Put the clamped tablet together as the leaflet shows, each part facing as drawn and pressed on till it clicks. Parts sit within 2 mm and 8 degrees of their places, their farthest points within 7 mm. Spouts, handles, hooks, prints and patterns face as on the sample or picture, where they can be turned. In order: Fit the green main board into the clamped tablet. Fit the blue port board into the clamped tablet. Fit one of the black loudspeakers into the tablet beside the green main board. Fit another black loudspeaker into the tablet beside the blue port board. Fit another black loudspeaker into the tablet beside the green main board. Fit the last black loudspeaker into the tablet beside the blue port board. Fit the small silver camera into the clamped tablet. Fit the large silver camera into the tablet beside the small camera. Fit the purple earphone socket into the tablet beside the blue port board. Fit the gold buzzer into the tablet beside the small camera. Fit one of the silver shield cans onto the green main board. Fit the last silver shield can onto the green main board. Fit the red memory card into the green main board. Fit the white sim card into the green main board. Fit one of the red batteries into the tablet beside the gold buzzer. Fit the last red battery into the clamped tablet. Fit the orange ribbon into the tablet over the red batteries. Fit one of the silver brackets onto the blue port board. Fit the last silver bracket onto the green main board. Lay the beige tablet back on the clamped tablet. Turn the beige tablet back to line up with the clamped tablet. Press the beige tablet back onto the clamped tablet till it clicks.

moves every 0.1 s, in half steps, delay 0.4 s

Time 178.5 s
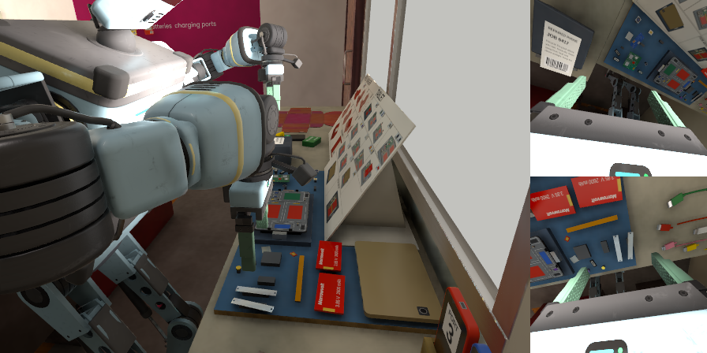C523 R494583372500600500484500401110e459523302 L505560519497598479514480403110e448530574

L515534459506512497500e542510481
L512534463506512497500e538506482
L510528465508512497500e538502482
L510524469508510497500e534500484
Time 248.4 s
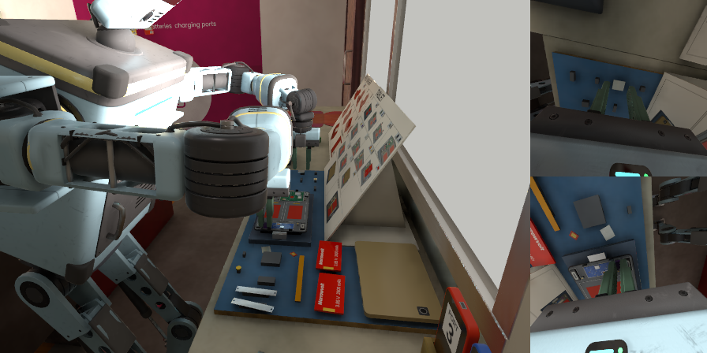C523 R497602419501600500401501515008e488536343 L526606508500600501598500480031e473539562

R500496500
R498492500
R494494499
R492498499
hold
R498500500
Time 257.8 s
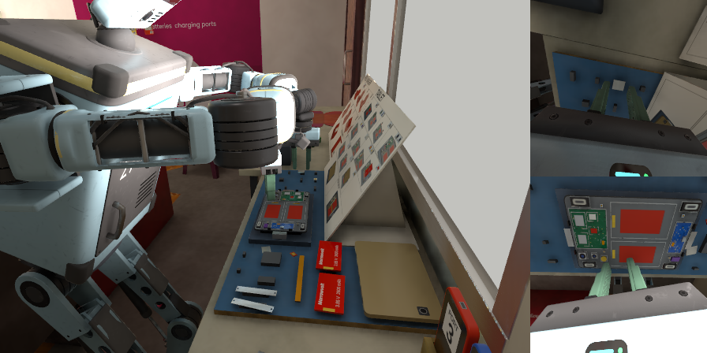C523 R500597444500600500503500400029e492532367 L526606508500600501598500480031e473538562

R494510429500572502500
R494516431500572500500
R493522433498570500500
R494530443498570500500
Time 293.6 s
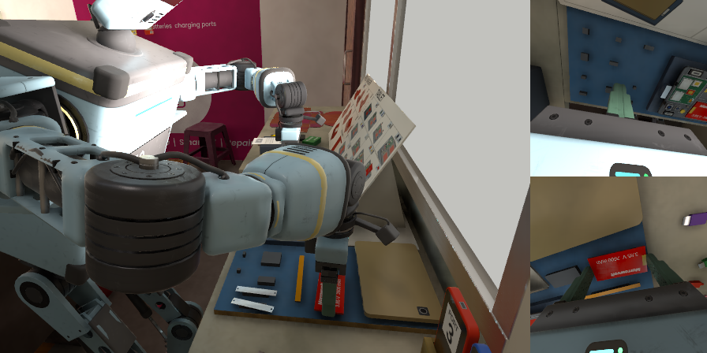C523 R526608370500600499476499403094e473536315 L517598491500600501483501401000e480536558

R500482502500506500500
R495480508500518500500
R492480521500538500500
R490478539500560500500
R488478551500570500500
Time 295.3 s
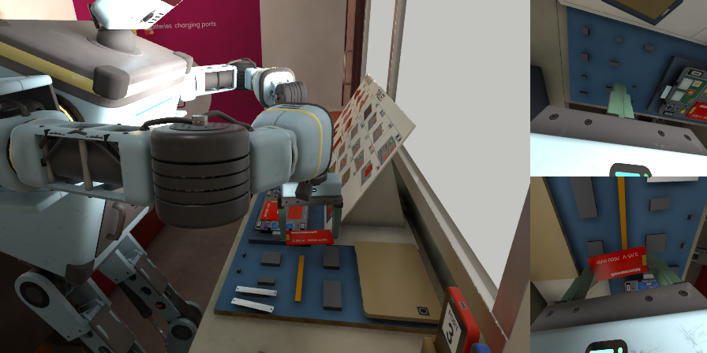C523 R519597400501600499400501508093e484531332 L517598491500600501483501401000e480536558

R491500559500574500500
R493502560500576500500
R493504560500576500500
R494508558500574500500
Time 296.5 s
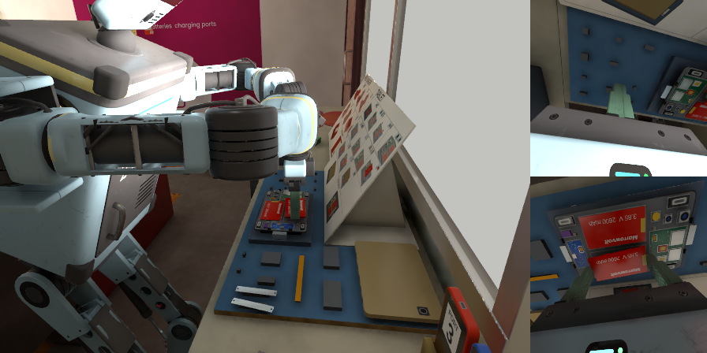C523 R515600435501600499511500599093e492534362 L517598491500600501483501401000e480536558

R498502502
R498506502
R498510500
R498510500
R498512502
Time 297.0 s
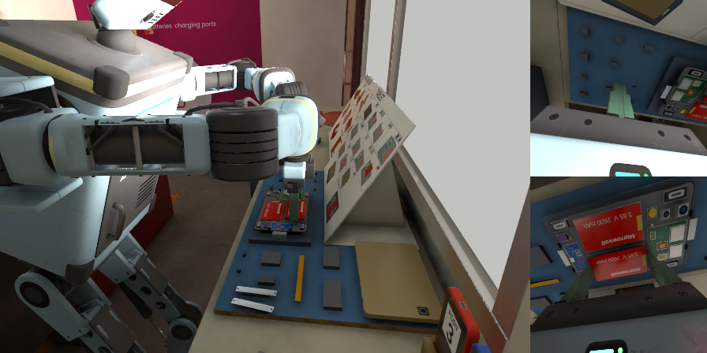C523 R515601435501600499515500599093e492534362 L517598491500600501483501401000e480536558

R500518500
R500524500
R498530500
hold
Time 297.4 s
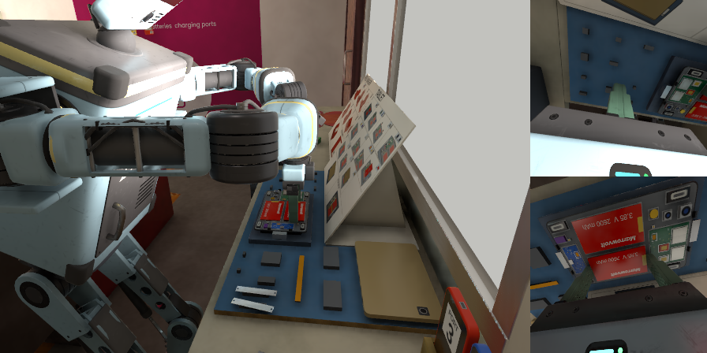C523 R515603435501600500515500599093e492535362 L517598491500600501483501401000e480536558

hold
R498514502
R498504502500500502510
R498500502500500502505
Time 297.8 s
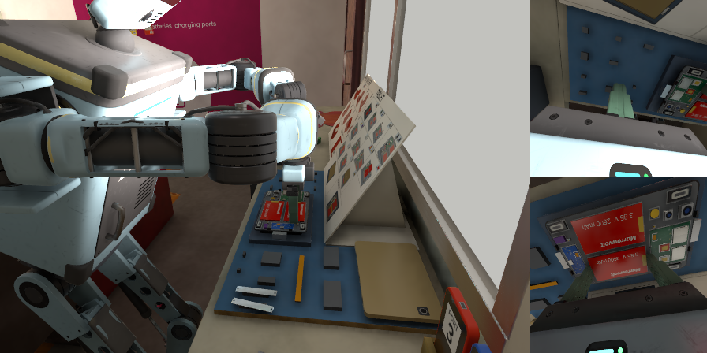C523 R515603435501600500515500599093e492535362 L517598491500600501483501401000e480536558

hold
hold
hold
R500492500
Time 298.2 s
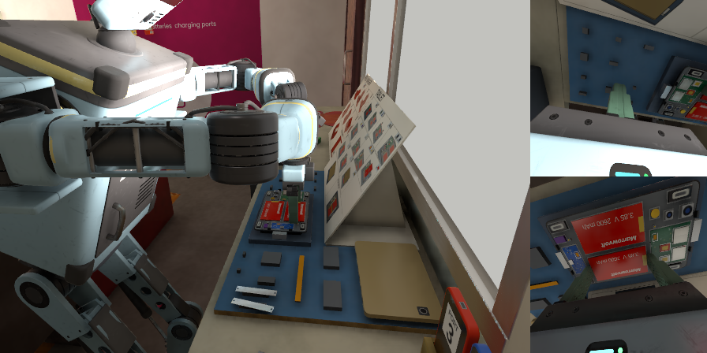C523 R515603435501600500515500599100e492535362 L517598491500600501483501401000e480536558

R500482498500498500500
R499476488500488500500e498478486
R499476474500474500460
R500478446500454500460
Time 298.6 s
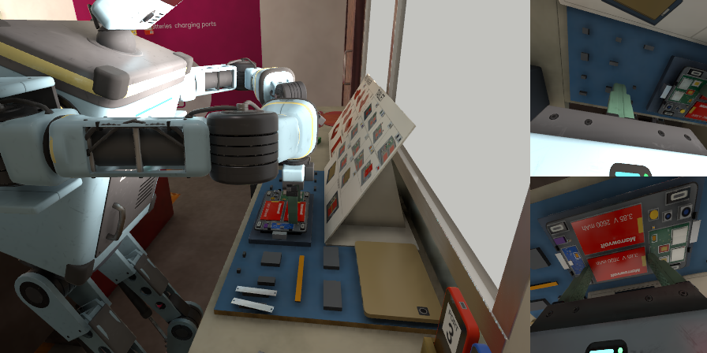C523 R515603435501600500515500599098e492535362 L517598491500600501483501401000e480536558

R497486419500436500460
R496494405500430500460
R495500403500428502460
R496506405500428502471
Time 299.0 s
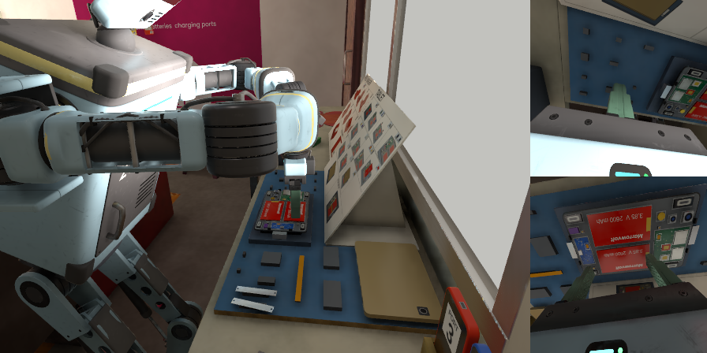C523 R515598431501600500501500600084e491532359 L517598491500600501483501401000e480536558

R496510405500428500500
R496516405500428500500
R496522407500428500500e461502431
R495526417500428502500
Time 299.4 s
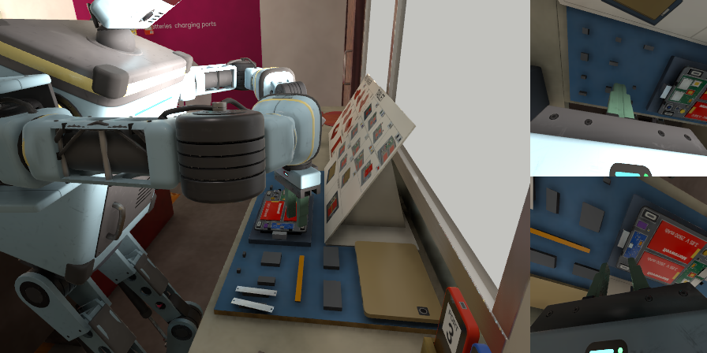C523 R514597410501600500450501587027e487530341 L517598491500600501483501401000e480536558

R498528431500430500500
R499528456500448500500
R500522478500468500500
R501512492498484500500
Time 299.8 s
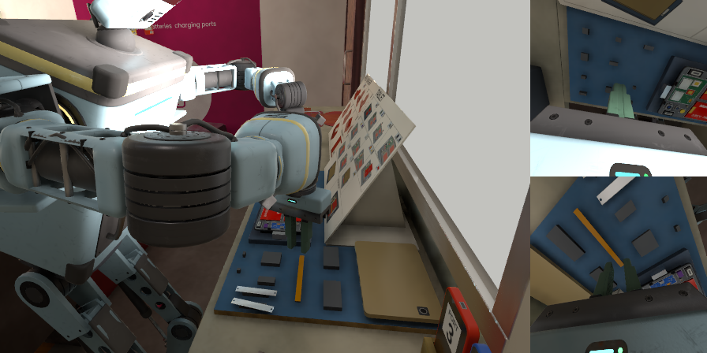C523 R514600390501600500412501548019e479531324 L517598491500600501483501401000e480536558

hold
hold
hold
R500506500
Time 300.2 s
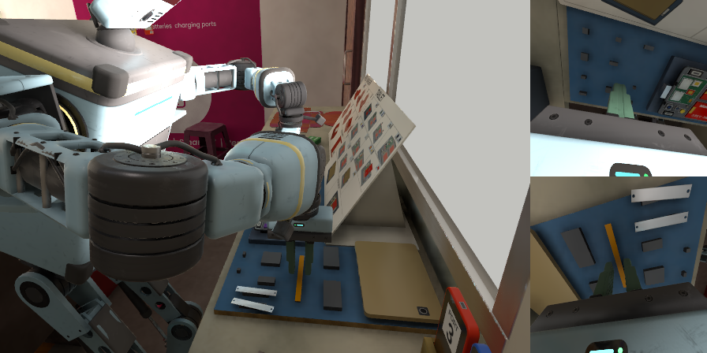C523 R513606382501600500401501516019e474534316 L517598491500600501483501401000e480536558

R500514500
R498514500
R500508500
R500504500
hold
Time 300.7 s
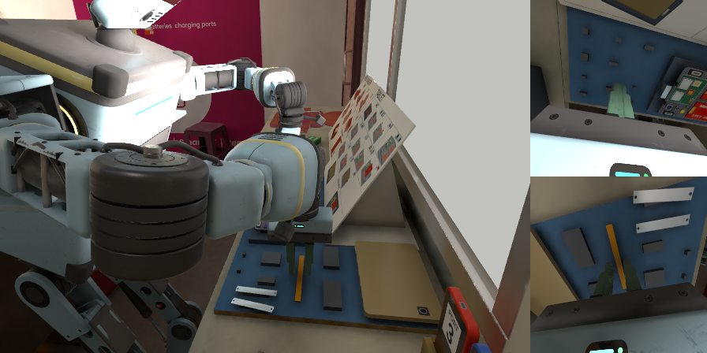C523 R513606381501600499401501515019e474534317 L517598491500600501483501401000e480536558

hold
hold
R500500500500500500489
hold
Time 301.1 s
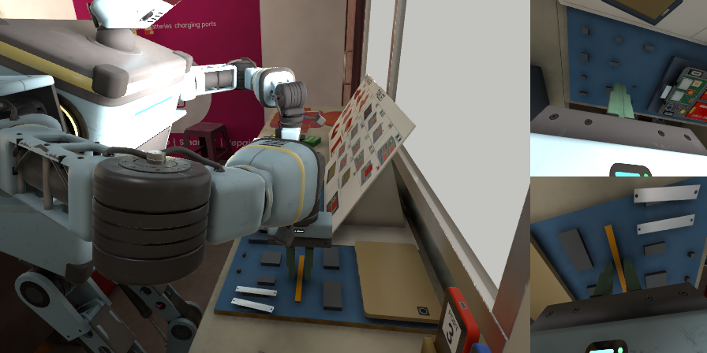C523 R513608381501600499401501515019e474535317 L517598491500600501483501401000e480536558

hold
hold
R500496500
R500488500
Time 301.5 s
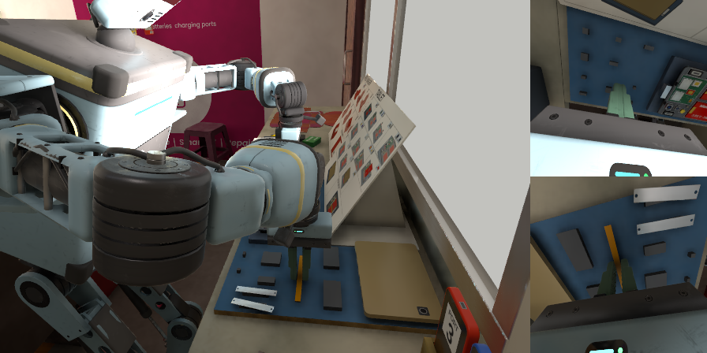C523 R513608382501600499401501515009e474535317 L517598491500600501483501401000e480536558

R499478508
R498470520
R495464548
R493464584e540480559
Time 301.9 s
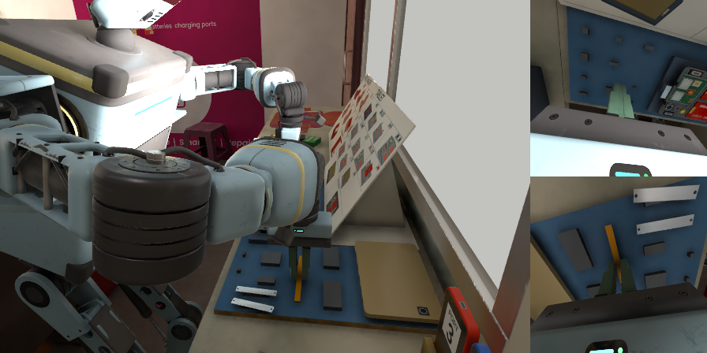C523 R513608382501600499401501515009e474535317 L517598491500600501483501401000e480536558

R490470612e548482578
R487478619e548490592
R487486621e542496593
R487494619e537502601
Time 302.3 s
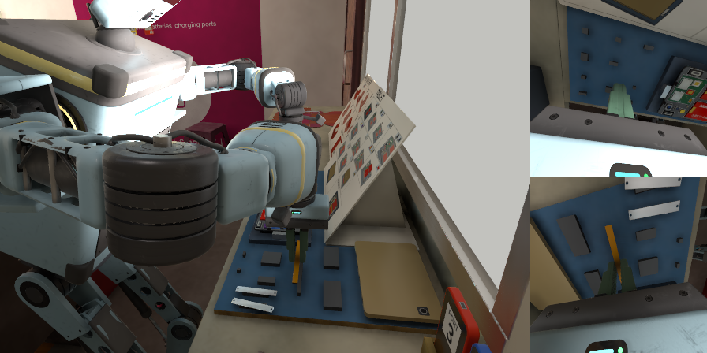C523 R512601389501600499401501515009e476533319 L517598491500600501483501401000e480536558

R487502613e529504600
R489510603
R491516580
R495518548
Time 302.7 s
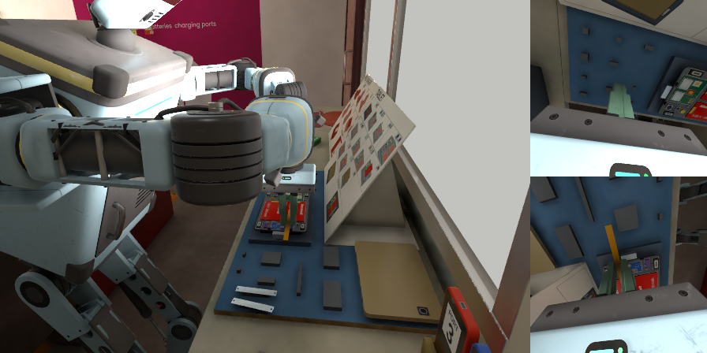C523 R509597415500600499401501515009e486530339 L517598491500600501483501401000e480536558

R498516520
hold
R500502500
hold
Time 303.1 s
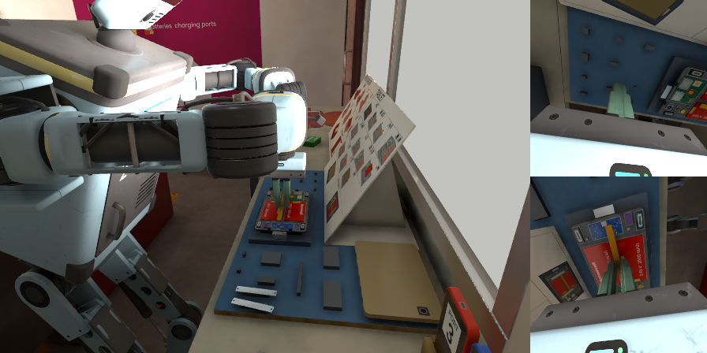C523 R507599435500600499401500515009e491532359 L517598491500600501483501401000e480536558

hold
R500506498
R500512498
R500510500
R500504500502500500504
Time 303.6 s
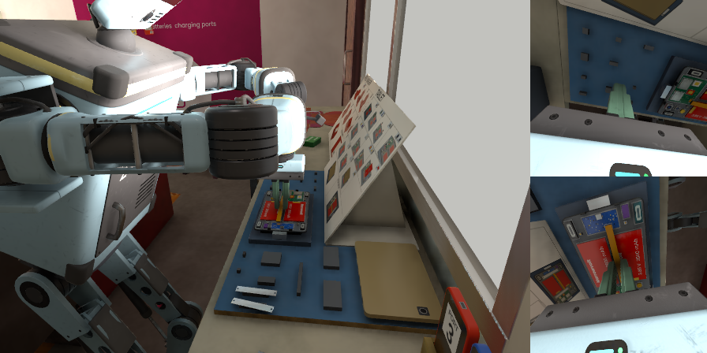C523 R507601437501600500401501515009e492533362 L517598491500600501483501401000e480536558

R500502500
hold
R500496500
R500492500
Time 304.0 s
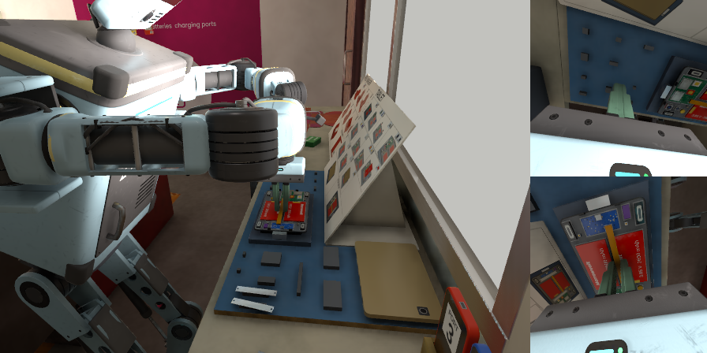C523 R507602436501600500401501515009e492534361 L517598491500600501483501401000e480536558

R500492500
R500496500
hold
R500500500500500500487
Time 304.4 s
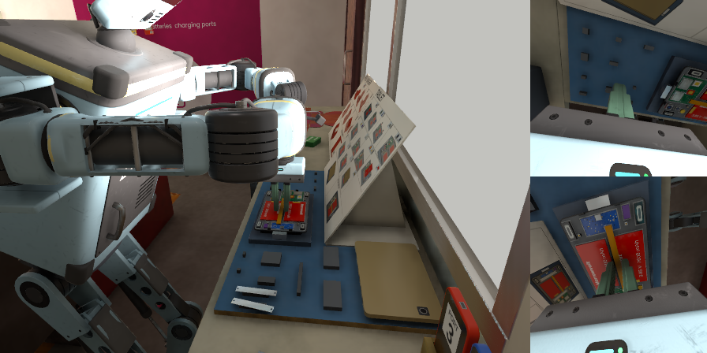C523 R507602436501600500401500515013e492534361 L517598491500600501483501401000e480536558

R500500500
hold
hold
R500502500
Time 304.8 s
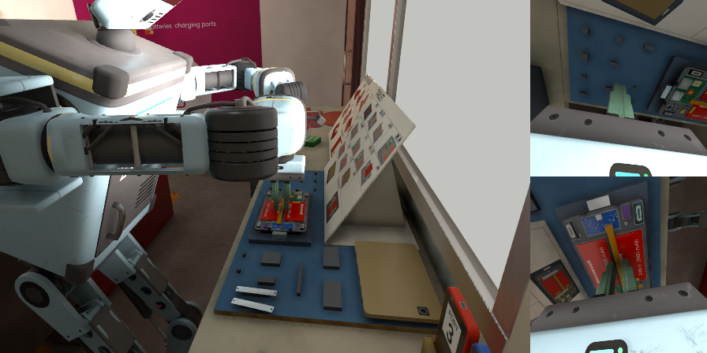C523 R507601436501600500401500515013e492534361 L517598491500600501483501401000e480536558

R500508500
R500516500
R500522500
R500528500
R500530500
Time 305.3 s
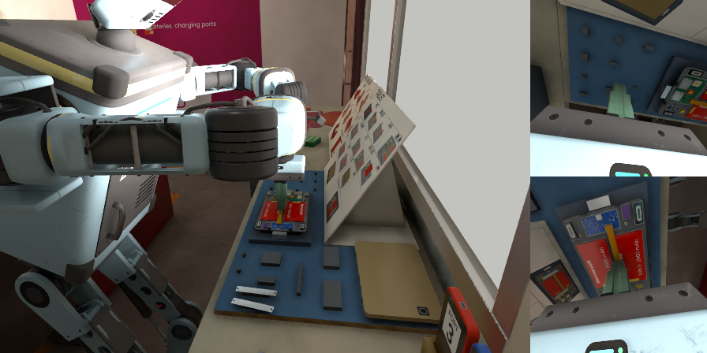C523 R507601436501600500401500515000e492534361 L517598491500600501483501401000e480536558

hold
hold
hold
R500508500
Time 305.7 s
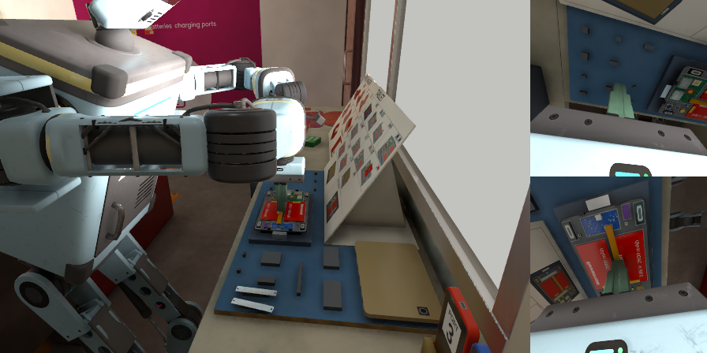C523 R507602436501600500401501515000e491534361 L517598491500600501483501401000e480536558

R498488498
R495474487500492500500
R489468469500480500523
R479476437500464500500
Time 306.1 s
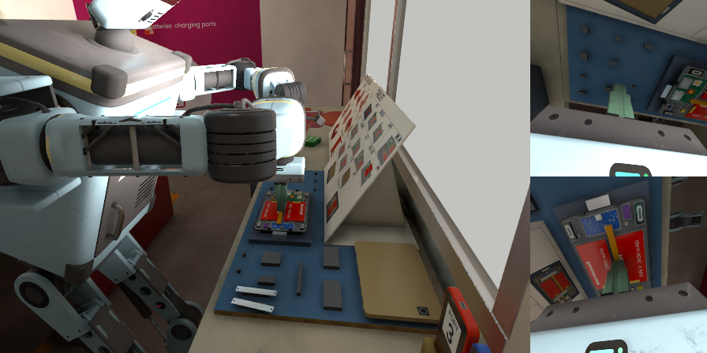C523 R507602436501600500401501515000e491534361 L517598491500600501483501401000e480536558

R472484412500452500500
R467492400500446500500
R465498398500444500500e465488400
R465504398500446502500e458490403
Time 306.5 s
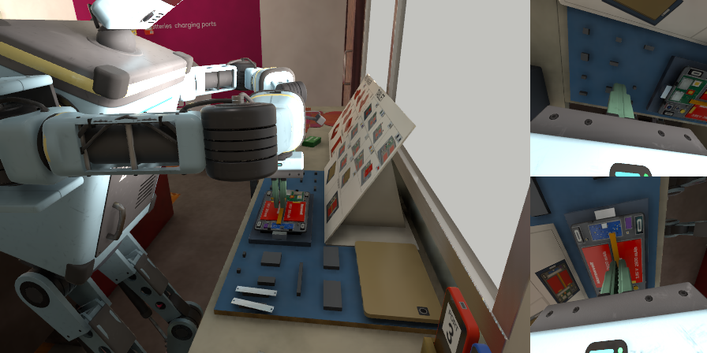C523 R505597432501600500400501505010e491532357 L517598491500600501483501401000e480536558

R465506398500446502500
R465510398500446502500
R465512398498446500500
R465518398498446500500
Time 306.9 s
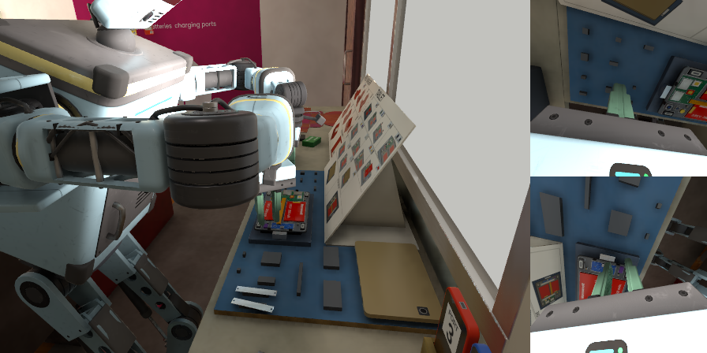C523 R498596410501600500406501465023e485529336 L517598491500600501483501401000e480536558

R467520402500446500500e422502421
R470524410500446502500
R474526423498448502500
R483526450498460500500
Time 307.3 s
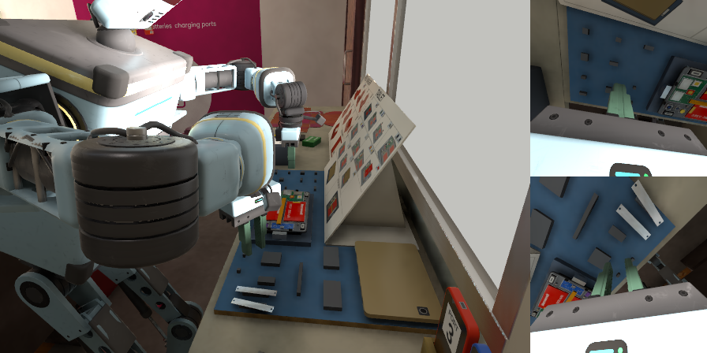C523 R491598387501600500428501430023e473530315 L517598491500600501483501401000e480536558

R491522475500474500500
R497512492
hold
hold
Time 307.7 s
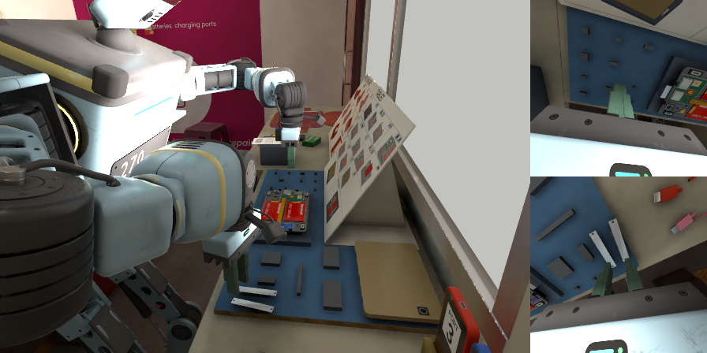C523 R485604368500600500460500408023e456531300 L517598491500600501483501401000e480536558

hold
R502508498
R502516498
R500514500
R500508500
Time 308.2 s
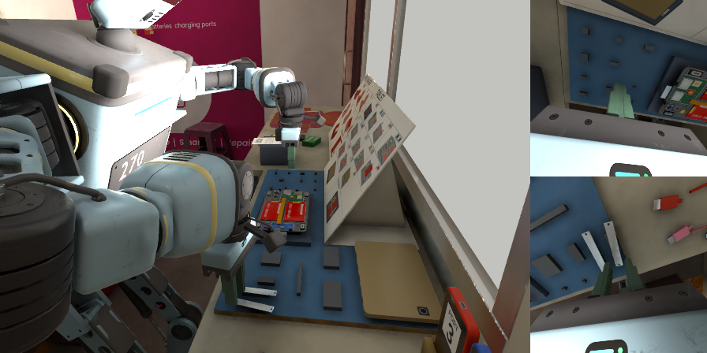C523 R484606367500600500467500405023e453533298 L517598491500600501483501401000e480536558

R500504500
hold
hold
R502500500500498500487
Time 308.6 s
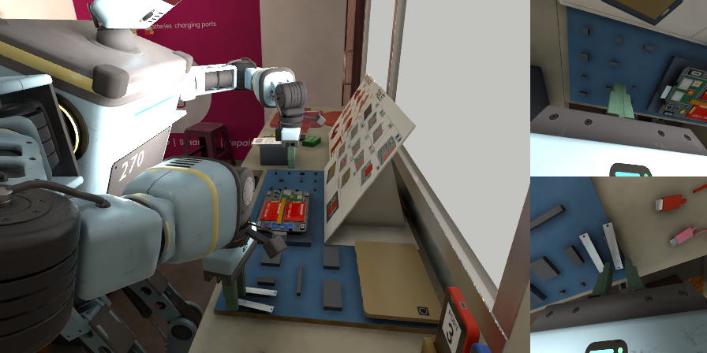C523 R484608366500600500467500405023e453534298 L517598491500600501483501401000e480536558

hold
R500500500
hold
hold
R500494500500500500497
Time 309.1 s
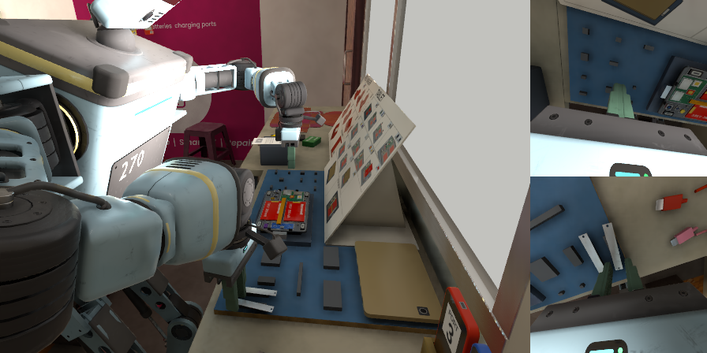C523 R484609366500600500468500405020e453534298 L517598491500600501483501401000e480536558

R500486502
R505476513
R509468531500498500500
R519464566500494500500e563476549
R529466600500490500500e590474576
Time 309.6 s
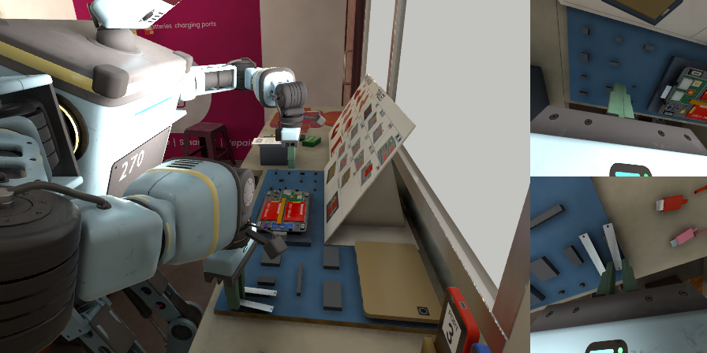C523 R484608366500600500468500405013e453534298 L517598491500600501483501401000e480536558

R533474616500490500500
R535482621500490500500
R533490620500490500500
R533496618500490500500e566500612
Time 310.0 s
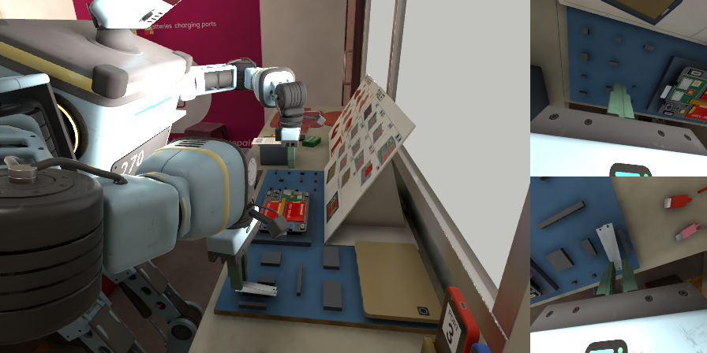C523 R486602374501600500470500405013e460530303 L517598491500600501483501401000e480536558

R530504608500490500500e551502604
R526510593500492498500e536508591
R517516564502494498500e521512561
R510518535502496500500
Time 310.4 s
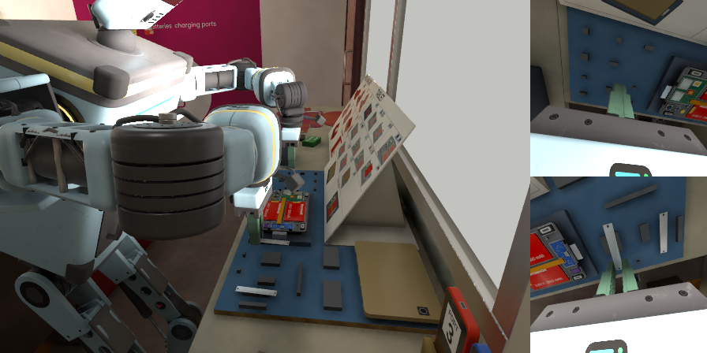C523 R494597400500600499478499403013e480529325 L517598491500600501483501401000e480536558

R505512513
hold
hold
hold
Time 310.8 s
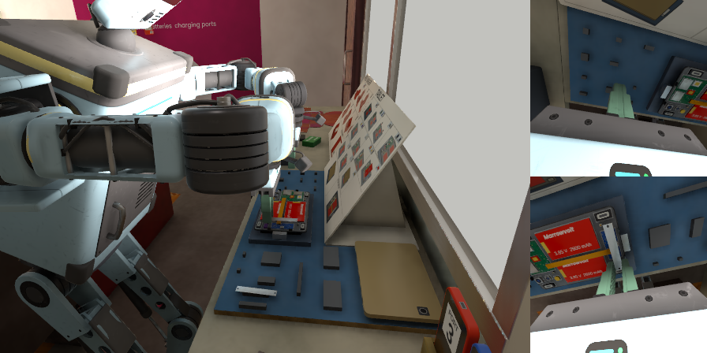C523 R499599420500600499484499401013e488530345 L517598491500600501483501401000e480536558

hold
R502506498
R502512498500498498500
hold
R500504500500500500504
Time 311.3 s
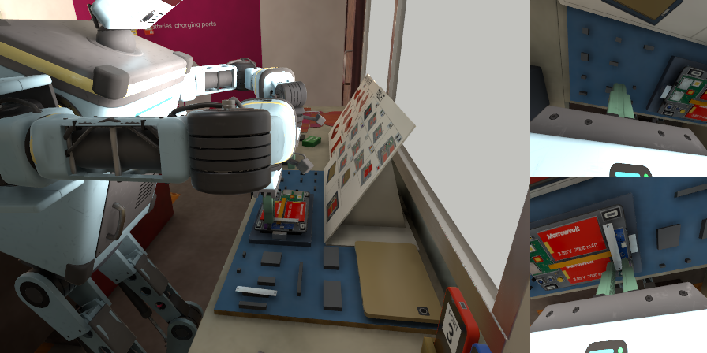C523 R499601422500600500484500401013e489531346 L517598491500600501483501401000e480536558

hold
R500500500
R500494500
R504490500
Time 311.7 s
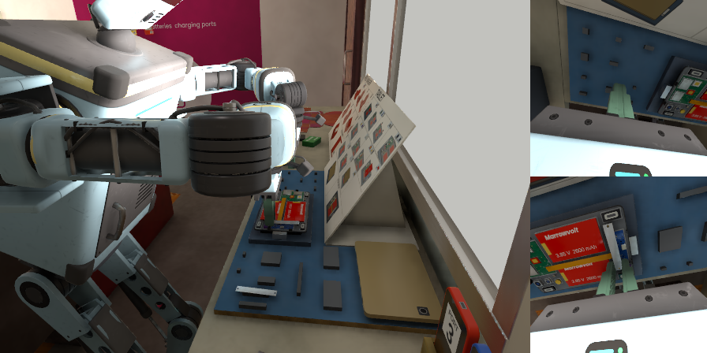C523 R500602422501600500485500401015e489532346 L517598491500600501483501401000e480536558

R523492496
R539498492
R529500495
R510500499
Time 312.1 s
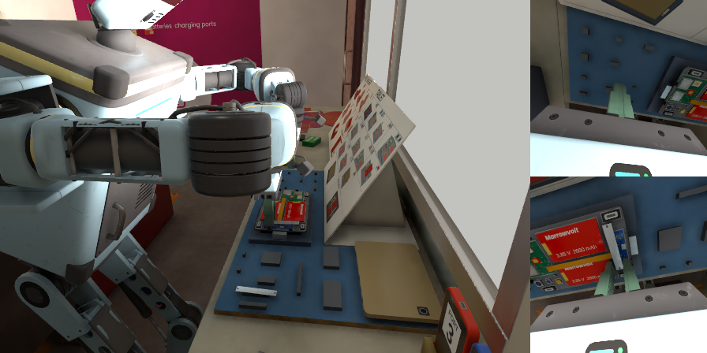C523 R500601422501600500485500401017e489532346 L517598491500600501483501401000e480536558

hold
R500500500500500500483
hold
hold
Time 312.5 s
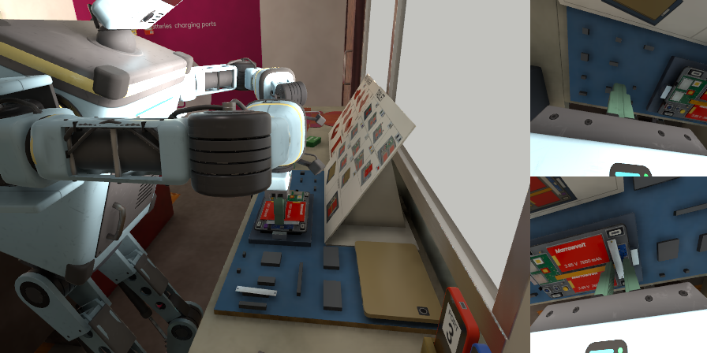C523 R506601421501600500485500401017e489532346 L517598491500600501483501401000e480536558

hold
R498502500
R498508500
R500516500
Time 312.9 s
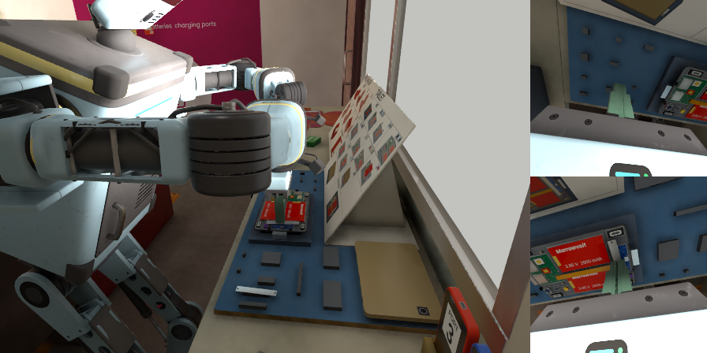C523 R506601421501600500485500401000e489532346 L517598491500600501483501401000e480536558

R502522500
R500530500
R500530500
R500530500
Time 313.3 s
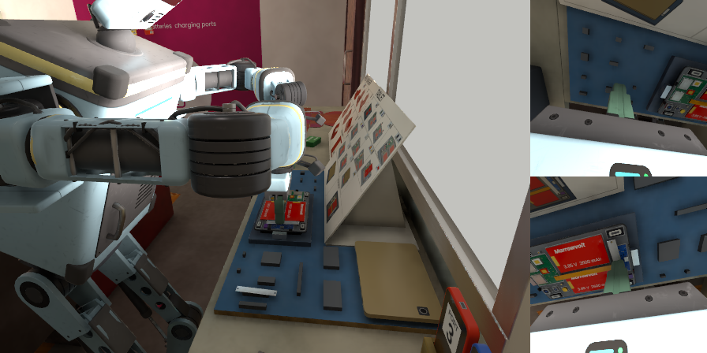C523 R505602421501600500485500401000e489532346 L517598491500600501483501401000e480536558

hold
hold
R500508500
R500488498
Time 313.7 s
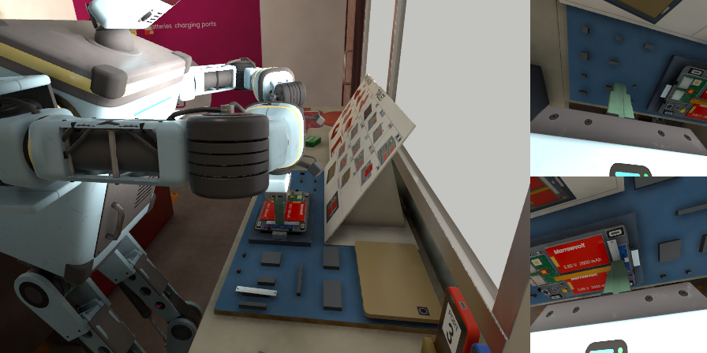C523 R505602421501600500485500401000e489532346 L517598491500600501483501401000e480536558

R498478484
R494476465500500500523
R487484432500502500500
R484492406500504500500
R484500394500504500500e454490404
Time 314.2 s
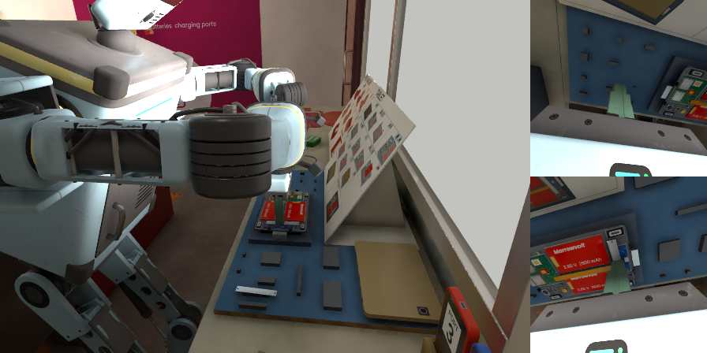C523 R506601421500600499485499401000e489532346 L517598491500600501483501401000e480536558

R482508393e446494405
R481512395500502500500e441502413
R483516398500504500500e435506414
R484524406500504502500e438510427
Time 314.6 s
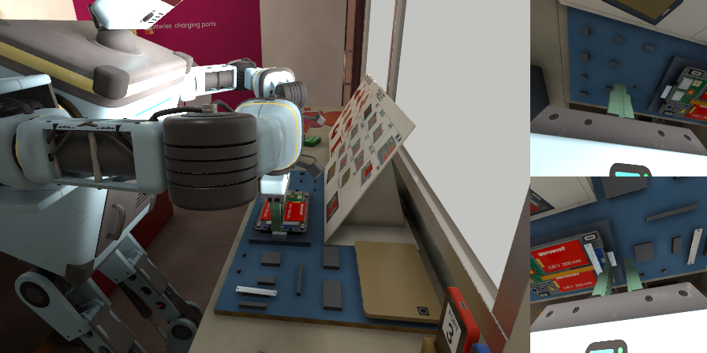C523 R503598407501600499483500401023e484530333 L517598491500600501483501401000e480536558

R487526422500504500500e447510448
R490524449
R495520473
R499514490498500502500
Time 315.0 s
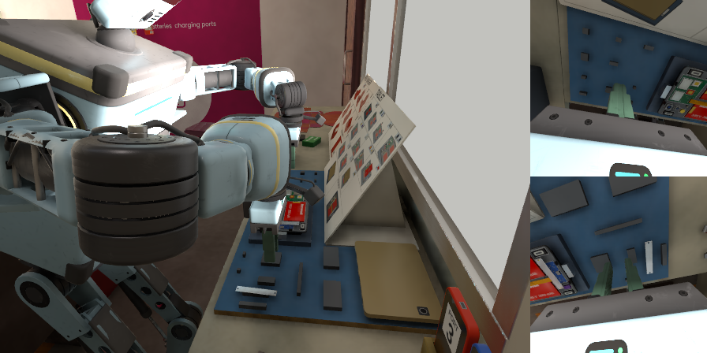C523 R500600384501600500481500402023e471530313 L517598491500600501483501401000e480536558

hold
hold
hold
R500508502
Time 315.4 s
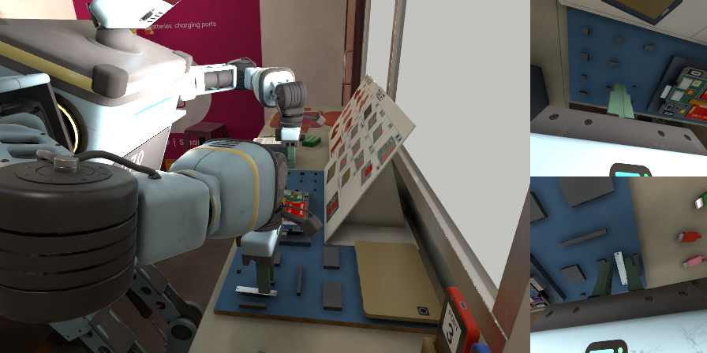C523 R497605372501600500479500402023e462532304 L517598491500600501483501401000e480536558

R500514502500502500500
R500514500
R500510500
hold
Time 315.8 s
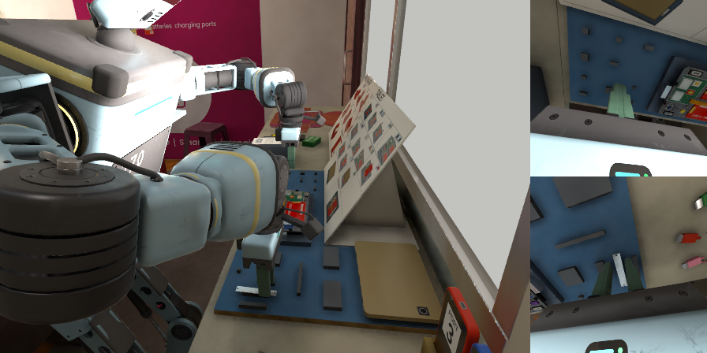C523 R498606371501600499479499402023e463532305 L517598491500600501483501401000e480536558

hold
hold
R500500500500500500487
hold
